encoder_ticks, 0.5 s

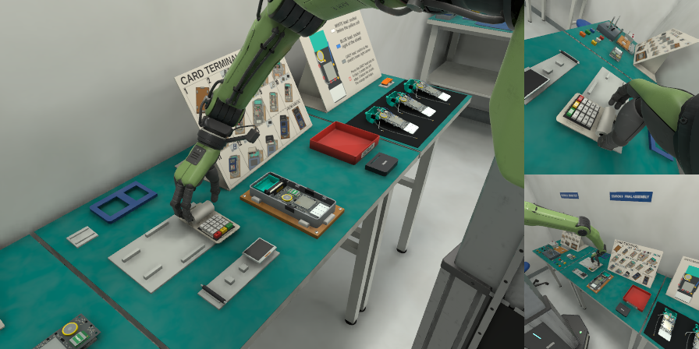R joints -56 61 57 39 54, 101 -594 867, 0 0 -100, 99 15 0, 66, tips 15 6 124, 24 88 126, 7 87 125, -10 40 66. Torso joints 869. Base. Camera 455 33 1443, -53 -63 -57, -76 65 0
1410,2740,2694,2490,2660,66,15,6,124,24,88,126,7,87,125,-10,40,66,869,0,0,2048

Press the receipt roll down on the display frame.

1410,2740,2694,2490,2660,67,15,6,124,24,88,126,7,88,125,-10,41,66,893,0,0,2048
